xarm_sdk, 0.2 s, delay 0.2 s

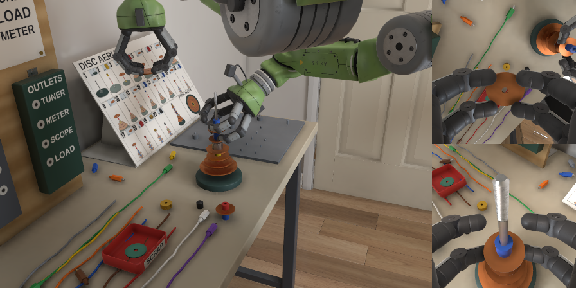R 597 -50 132, 25 79 -56, 96 -30 0, 32, tips 18 -24 131, 18 24 130, -18 24 131, -18 -24 130. L 655 55 280, 0 0 -100, -56 -83 0, 18, tips 18 18 131, 18 -15 131, -18 -14 131, -18 15 130. Base. Camera -74 488 520, 69 -57 -44, -65 -76 -4
right.set_servo_cartesian([596.7, -50.3, 132.4, 179.8, -56.0, 73.0])
right.set_gripper_position(215)
right.move_thumb(18.3, -23.8, 130.9)
right.move_index(18.4, 24.0, 130.2)
right.move_middle(-18.4, 23.8, 130.6)
right.move_ring(-18.4, -23.9, 130.5)
left.set_servo_cartesian([655.0, 55.5, 279.8, 179.8, -0.1, -34.3])
left.set_gripper_position(119)
left.move_thumb(18.2, 18.4, 130.5)
left.move_index(18.4, -15.2, 131.2)
left.move_middle(-18.4, -14.1, 130.8)
left.move_ring(-18.4, 15.5, 130.3)
base.move(0.0, 0.0, 0.0)

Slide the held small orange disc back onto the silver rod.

right.set_servo_cartesian([588.2, -77.1, 134.6, 179.7, -56.0, 73.0])
right.set_gripper_position(213)
right.move_thumb(18.3, -23.5, 130.9)
right.move_index(18.4, 24.1, 130.1)
right.move_middle(-18.4, 23.8, 130.7)
right.move_ring(-18.4, -24.0, 130.4)
left.set_servo_cartesian([639.3, 26.2, 270.5, 179.9, -0.1, -34.3])
left.set_gripper_position(17)
left.move_thumb(18.2, 14.8, 128.8)
left.move_index(18.4, -9.3, 128.7)
left.move_middle(-18.4, -8.9, 128.1)
left.move_ring(-18.4, 10.4, 128.1)
base.move(0.1, -0.1, 0.0)
